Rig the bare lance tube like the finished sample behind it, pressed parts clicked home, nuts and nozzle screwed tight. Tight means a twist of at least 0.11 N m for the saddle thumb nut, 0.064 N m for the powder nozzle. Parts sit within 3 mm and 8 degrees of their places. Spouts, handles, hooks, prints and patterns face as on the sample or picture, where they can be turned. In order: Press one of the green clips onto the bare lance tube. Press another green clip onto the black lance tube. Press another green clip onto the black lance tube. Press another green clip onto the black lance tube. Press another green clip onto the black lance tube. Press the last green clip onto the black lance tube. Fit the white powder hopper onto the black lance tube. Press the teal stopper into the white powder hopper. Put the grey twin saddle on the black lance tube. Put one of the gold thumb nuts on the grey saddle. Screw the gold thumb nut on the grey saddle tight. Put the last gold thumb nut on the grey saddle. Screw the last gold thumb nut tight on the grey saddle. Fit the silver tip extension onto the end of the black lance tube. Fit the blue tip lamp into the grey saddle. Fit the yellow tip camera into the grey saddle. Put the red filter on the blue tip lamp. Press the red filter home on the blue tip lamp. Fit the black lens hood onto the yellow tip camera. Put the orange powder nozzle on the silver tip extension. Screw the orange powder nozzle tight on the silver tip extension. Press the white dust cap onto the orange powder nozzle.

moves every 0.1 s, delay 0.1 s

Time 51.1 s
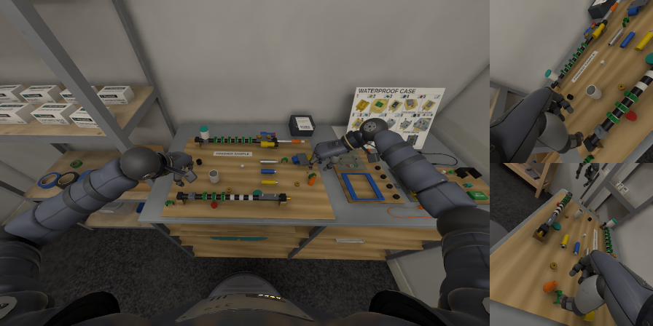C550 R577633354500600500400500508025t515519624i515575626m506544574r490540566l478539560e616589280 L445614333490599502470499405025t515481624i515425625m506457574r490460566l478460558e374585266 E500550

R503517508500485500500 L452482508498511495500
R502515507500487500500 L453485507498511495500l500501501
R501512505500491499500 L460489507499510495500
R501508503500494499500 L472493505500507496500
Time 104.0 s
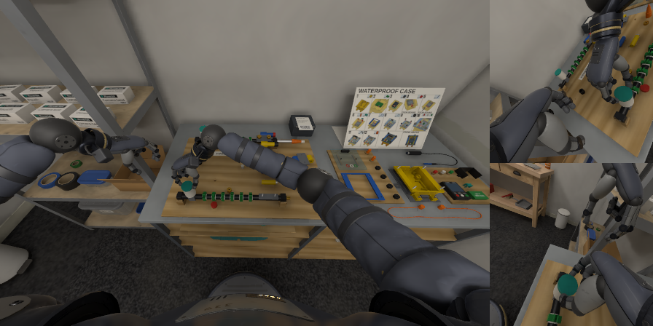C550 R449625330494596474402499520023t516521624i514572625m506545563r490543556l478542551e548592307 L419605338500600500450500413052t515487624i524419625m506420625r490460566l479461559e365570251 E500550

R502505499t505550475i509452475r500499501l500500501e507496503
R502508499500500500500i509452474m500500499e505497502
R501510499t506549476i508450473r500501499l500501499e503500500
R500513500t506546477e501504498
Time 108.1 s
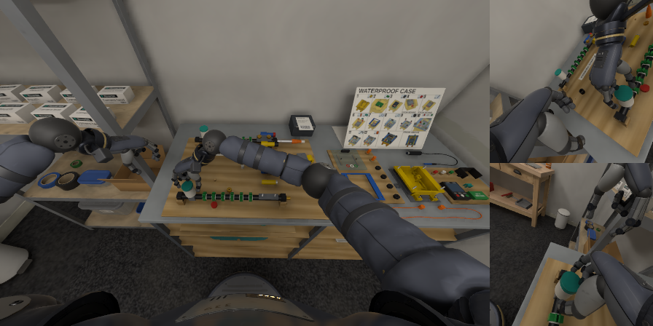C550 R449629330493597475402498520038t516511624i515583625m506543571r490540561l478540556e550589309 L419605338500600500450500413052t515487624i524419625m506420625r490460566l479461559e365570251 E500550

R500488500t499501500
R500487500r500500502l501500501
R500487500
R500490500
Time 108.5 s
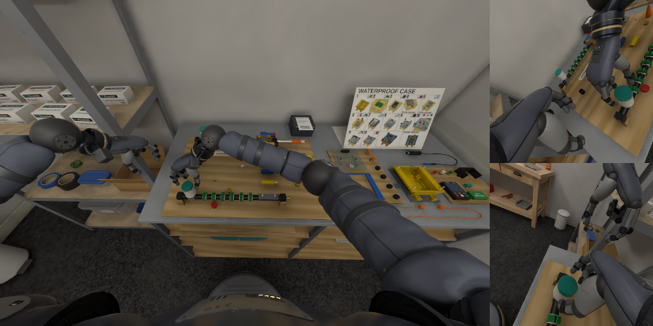C550 R449623330493597475402498520036t515512625i515582626m506544574r490539565l479539559e550586310 L419605338500600500450500413052t515487624i524419625m506420625r490460566l479461559e365570251 E500550

R500493500r500501501
hold
hold
hold
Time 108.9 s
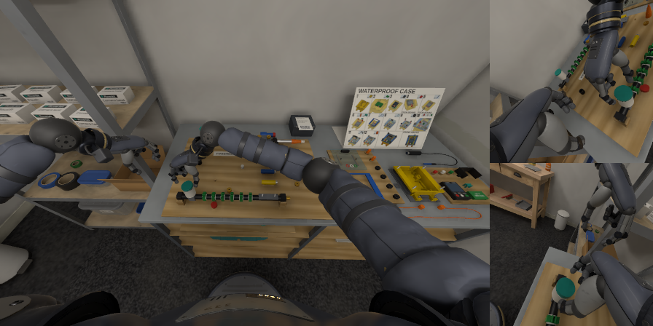C550 R449621330493597475402498520036t515512625i515582626m506544574r490540566l479539559e550586311 L419605338500600500450500413052t515487624i524419625m506420625r490460566l479461559e365570251 E500550

hold
hold
R500501499
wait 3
R500500499503500500500
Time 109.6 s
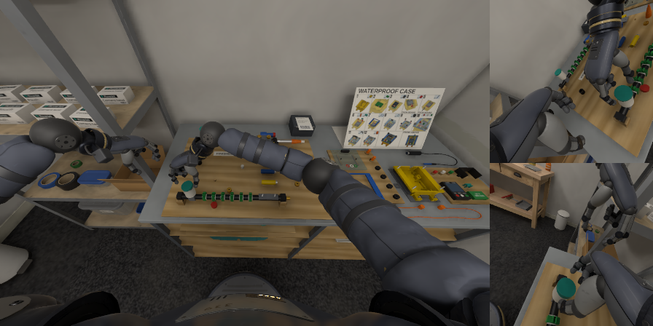C550 R449621330493597475402498520036t515512625i515582626m506544574r490540566l479539559e550586311 L419605338500600500450500413052t515487624i524419625m506420625r490460566l479461559e365570251 E500550

R500501499506501499500
R499503499510501497500
R498504498513501496500
R497505498513501496500
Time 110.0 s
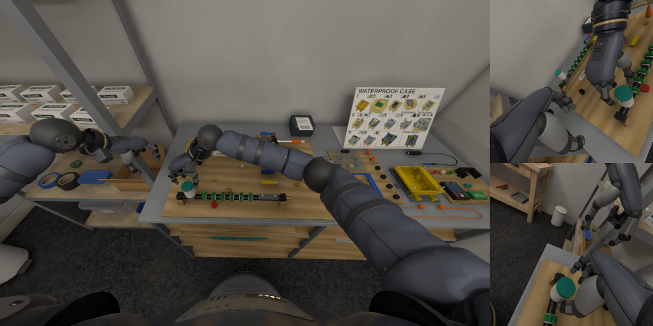C550 R449622330496599486402499520036t515512625i515582626m506544574r490540566l479539559e550585311 L419605338500600500450500413052t515487624i524419625m506420625r490460566l479461559e365570251 E500550

R497505498511501497500
R496504499507501498500e497493503
R496502500503500499500e497490504
Re498492503
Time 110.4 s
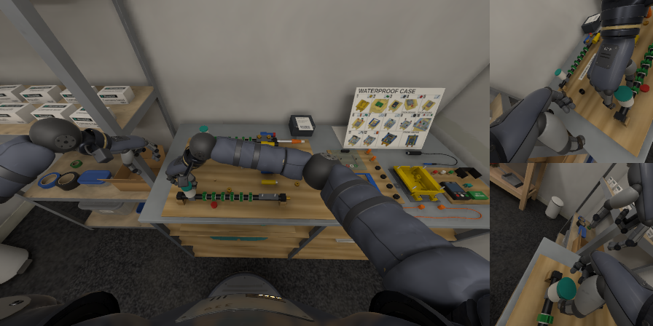C550 R447624330500600500402500522037t515511625i515582626m506544574r490540566l479539559e549581313 L419605338500600500450500413052t515487624i524419625m506420625r490460566l479461559e365570251 E500550

R498500500e499494502
R499500500e499495502
hold
Rt501502500
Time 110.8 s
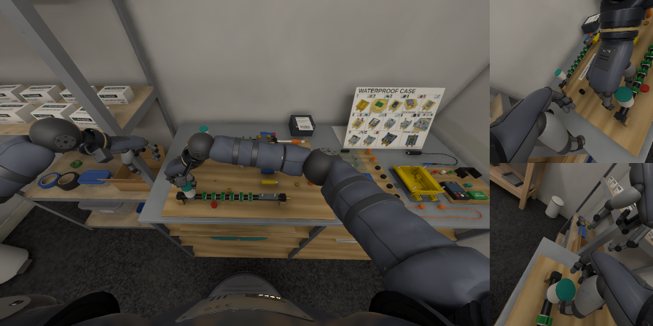C550 R447624330500600500402500521037t515511625i515582626m506544574r490540566l479539559e549580313 L419605338500600500450500413052t515487624i524419625m506420625r490460566l479461559e365570251 E500550

hold
R501500500t501500500i500496500
R504499499500502500500i500488500
R508497498500504500500i500488500
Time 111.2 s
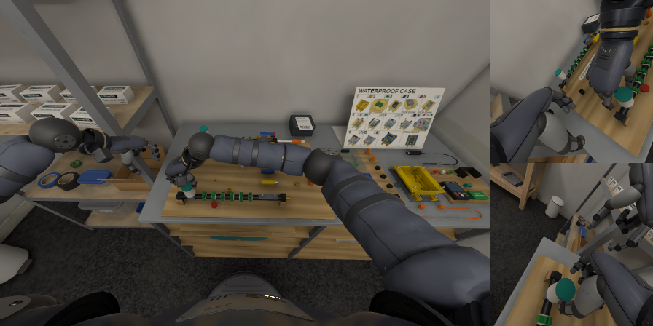C550 R447624330500600500403500522035t515511625i515578626m506544574r490540566l479539559e550579313 L419605338500600500450500413052t515487624i524419625m506420625r490460566l479461559e365570251 E500550

R507495499500506500500i500487500
R503493500500507500500i501487500
R500493500500506500500t499503500i500496499
R500495499500505500500t500510499i501492497m500500498r500500498l500500499
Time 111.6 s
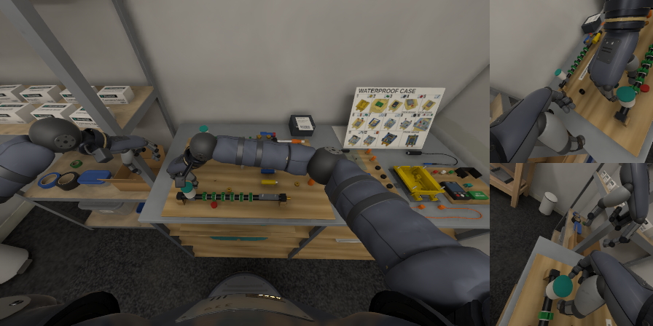C550 R449621329500600500405500531029t516511625i515565626m506544574r490540566l479539559e552579314 L419605338500600500450500413052t515487624i524419625m506420625r490460566l479461559e365570251 E500550

R500497499t500517498i501488496m500500497r500500497l500500497
R501498500t501516498
Rt499501501i499503502m500500502r500500502l500500501
Rt499504501i499503502
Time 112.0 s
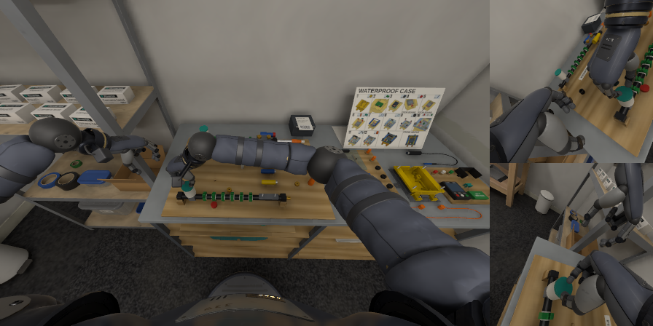C550 R449620329500600500406500533008t516527623i516556623m506544572r490540564l479539557e552578314 L419605338500600500450500413052t515487624i524419625m506420625r490460566l479461559e365570251 E500550

Rt499507501i499502502m500500503
R500501500t500512500l500500501
Rt501506499i501494499m500500499r500500499
R500501500t501512496i502485495m500500497r500500497l500500498
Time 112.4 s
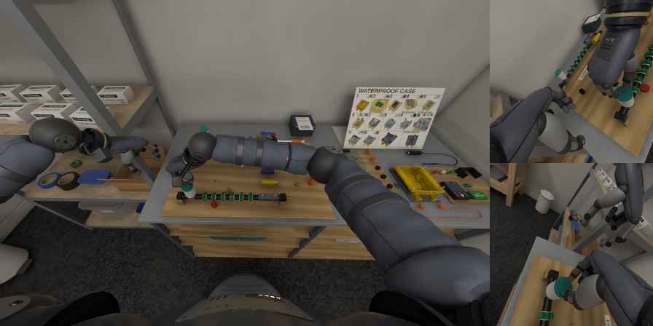C550 R449621329500600500406500533002t515534624i516557625m506544574r490540566l479539559e552579314 L419605338500600500450500413052t515487624i524419625m506420625r490460566l479461559e365570251 E500550

R500501500t500501500i500499500m500499500r499500500l501500500
R500502500t500507499i500496499m500500499r500500499l500500499
Rt500506499i500499499m500500497r500500497l501500497
Rt500498501i500503501m500500501r500500501l500500501
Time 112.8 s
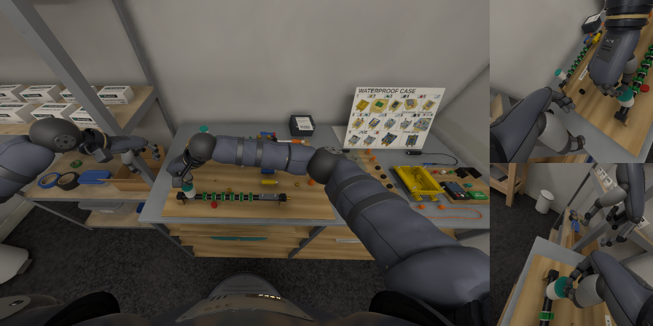C550 R449621330500600500406500533000t515539623i517552624m506544572r490540564l479539558e552579314 L419605338500600500450500413052t515487624i524419625m506420625r490460566l479461559e365570251 E500550

Rt500497502i499506502m500500502
Rm500500502r500500502l500500502
Rm500500501r500500501l500500501
R501502499
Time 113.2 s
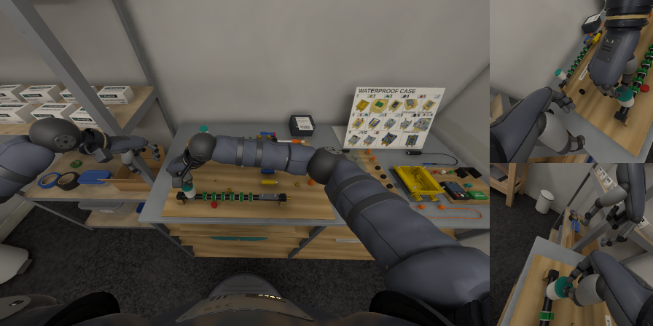C550 R449621329500600500406500533000t515536625i516557626m506544574r490540566l479539559e552579314 L419605338500600500450500413052t515487624i524419625m506420625r490460566l479461559e365570251 E500550

R501505499
R501507500t500500499
R501511500
R501514500500500499500
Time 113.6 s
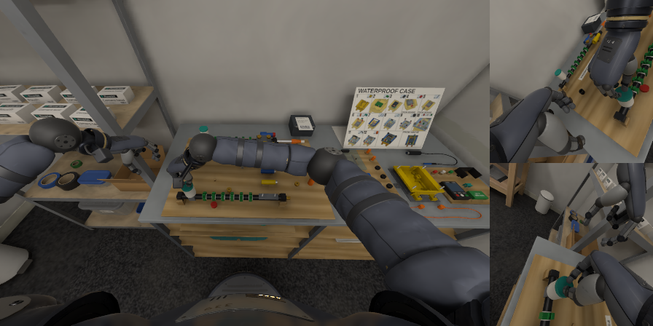C550 R449622330499600500406499533000t515536624i516557626m506543574r490540566l479539560e551580314 L419605338500600501450501413052t515487624i524419625m506420625r490460566l479461559e364570251 E500550

R501518501
R501520501
R501522500
R501522501t501505499i501495499
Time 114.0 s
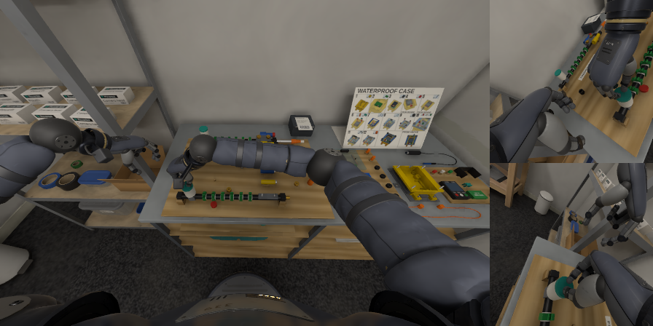C550 R448622330498600501406498533000t515535624i516557625m506543574r490540566l479539560e551580314 L419605338500600501450501413052t515487624i524419625m506420625r490460566l479461559e364570252 E500550

R501523502t501512497i502488496m500500497r500500498l500500498
Rt502519493i503481492r500500497l501500497
R503523502t502520493m500500497
R501522503t501498502i499509503m500500502r500500502l500500502
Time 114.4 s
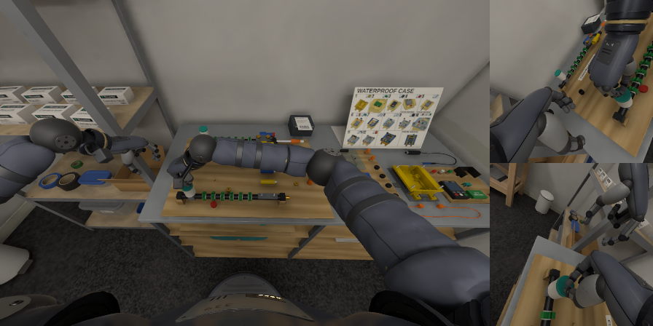C549 R448623330499600500406499533000t514539623i517548623m506543571r490540564l479539557e550580315 L419605338500600501450501413052t515487624i524419625m506420625r490460566l479461559e364570252 E500550

R500521503r500500502l500500502
Rt502495503
Ri499506502r500500501l500500501
Rt502495503i499507502
Rt502494503i498507502
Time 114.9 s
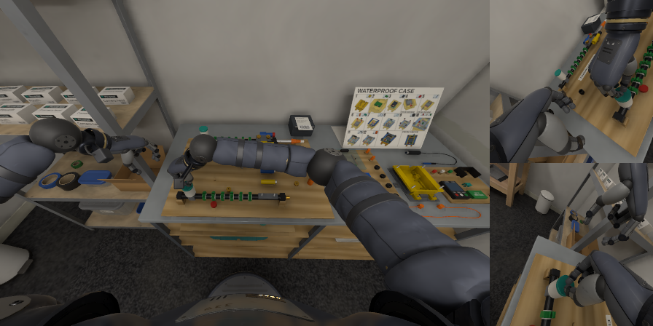C549 R449622330499600500406499533000t514539623i517553624m506543574r490540566l479539559e551580315 L419605338500600501450501413052t515487624i524419625m506420625r490460566l479461559e364570252 E500550

Rt503489502i498512501
R499519502t503478501i498521500
R499514502t503470500i498528499
R500509502t503468500i498528499
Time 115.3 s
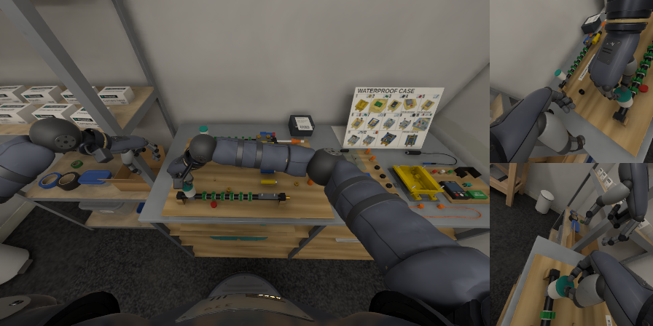C550 R449622330500600500406499533006t515534623i515567624m507543574r490540566l478539560e551580314 L419605338500600501450501413052t515487624i524419625m506420625r490460566l479461559e364570251 E500550

R502503500t503468500
R504498499t500471500i500498500
R503492499t499491501i501490502
R501489500t499510501
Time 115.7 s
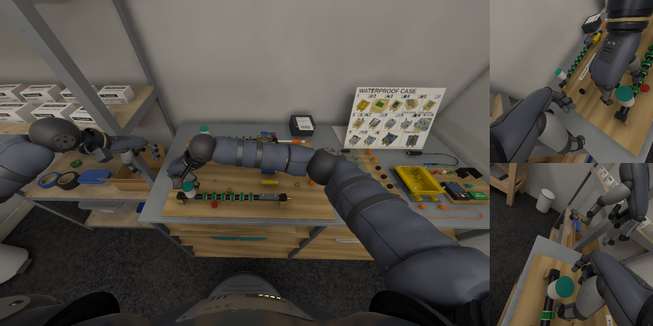C550 R449622329500600500406501533045t518503623i514583624m506543574r490540566l478539560e552580313 L419605338500600500450500413052t515487624i524419625m506420625r490460566l479461559e365570251 E500550

R499490500t499516502i501494501
R499487499t498513500
R500483499e500487504
R501485500e500489503
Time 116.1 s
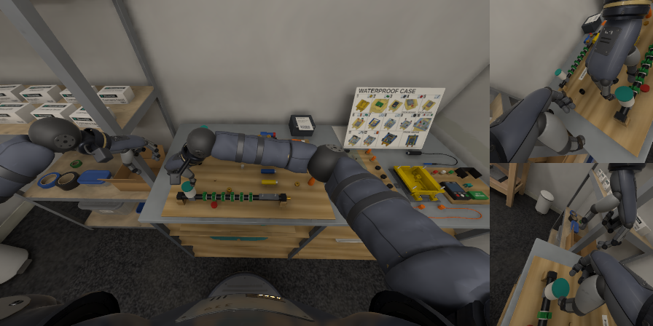C550 R449616329500600500406500533027t516518625i515575626m506543574r490540566l478539560e552577314 L419605338500600500450500413052t515487624i524419625m506420625r490460566l479461559e365570251 E500550

R501491500t500501500e500493502
R500496500e499497501
hold
hold
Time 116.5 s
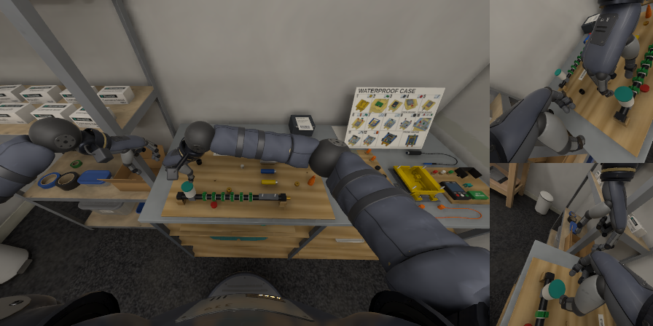C550 R449613329500600500406500533025t515519624i515575626m506543574r490540566l478539560e552574315 L419605338500600500450500413052t515487624i524419625m506420625r490460566l479461559e365570251 E500550

R500500499
R502500499
R508498500500501500500
R516496502500503500500
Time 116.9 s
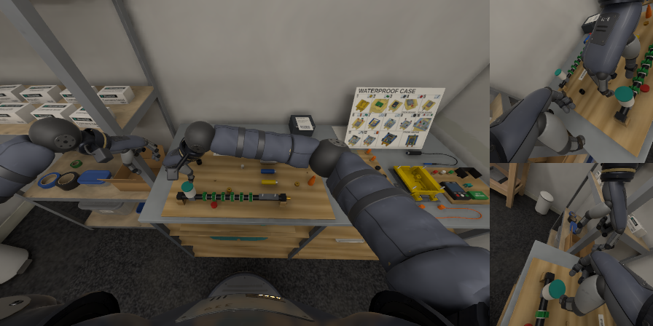C550 R450613329500600500406500533025t515519624i515575626m506543574r490540566l478539560e552574315 L419605338500600500450500413052t515487624i524419625m506420625r490460566l479461559e365570251 E500550

R530493503500505500500
R543492504500507500500
R550492504500508500500
R552493504500508500500
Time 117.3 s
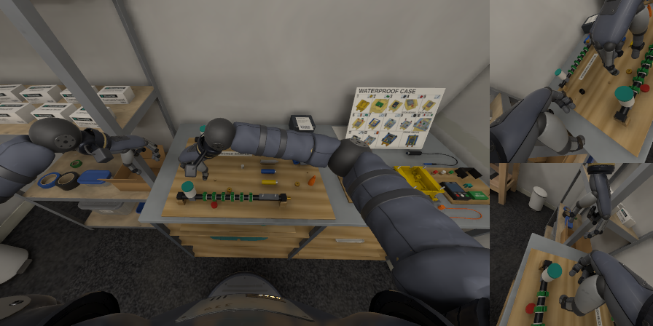C550 R464610330500600500409500541025t515519624i515575626m506543574r490540566l478539560e563574315 L419605338500600500450500413052t515487624i524419625m506420625r490460566l479461559e365570251 E500550

R553494505500507500500
R552495505499507500500
R552496504499508499500e548495484
R553496504500508499500e547492481
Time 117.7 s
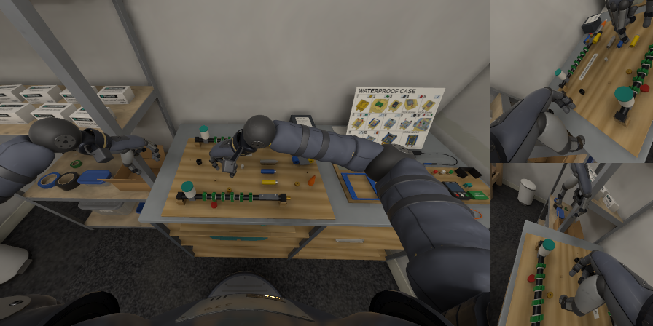C550 R487607332499600500414499552025t515519624i515575626m506543574r490540566l478539560e584574310 L419605338500600500450500413052t515487624i524419625m506420625r490460566l479461559e365570251 E500550

R553496505500507499500
R553497505499507500500
R553498505499507500500
R552499504500507500500
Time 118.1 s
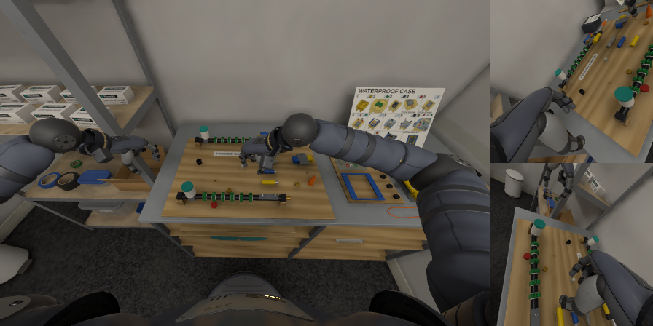C550 R510606334500600500421500561025t515519624i515575626m506543574r490540566l478539560e604571301 L419605338500600500450500413052t515487624i524419625m506420625r490460566l479461559e365570251 E500550

R552499504500507500500
R553499505500508499500
R553500505500508499500
R552501505500508500500
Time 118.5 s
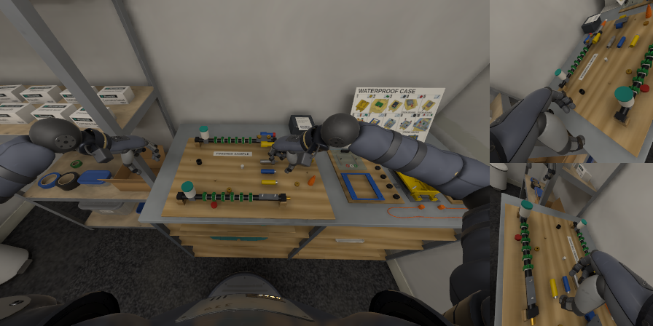C550 R533605336500600500428500570025t515519624i515575626m506543574r490540566l478539560e620569286 L419605338500600500450500413052t515487624i524419625m506420625r490460566l479461559e365570251 E500550

R552502505499508500500e525486463
R553503504499507500500
R551503504500507500500
R546505504500507499500
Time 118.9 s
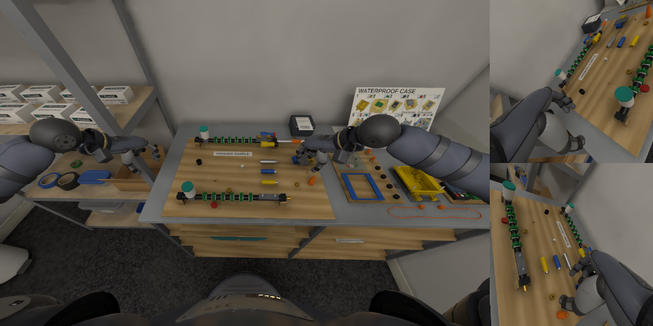C550 R556606338499600500437500577025t515519624i515575626m506543574r490540566l478539560e631563269 L419605338500600500450500413052t515487624i524419625m506420625r490460566l479461559e365570251 E500550

R535505504500506499500
R522504502500504500500
R510502501
hold
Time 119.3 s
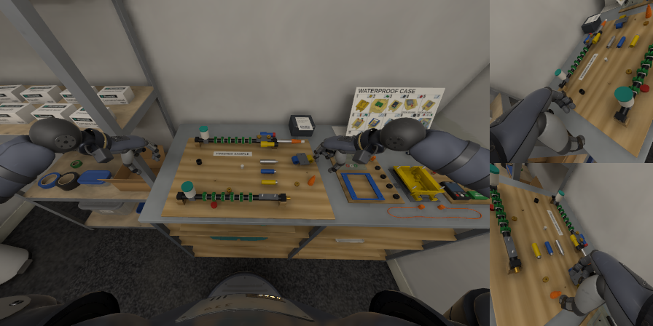C550 R570608339500600500443500582025t515519624i515575626m506543574r490540566l478539560e635560259 L419605338500600500450500413052t515487624i524419625m506420625r490460566l479461559e365570251 E500550

R500500500
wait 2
B500500493
B500500480
R501500500500501500500 L501500500 B500500464
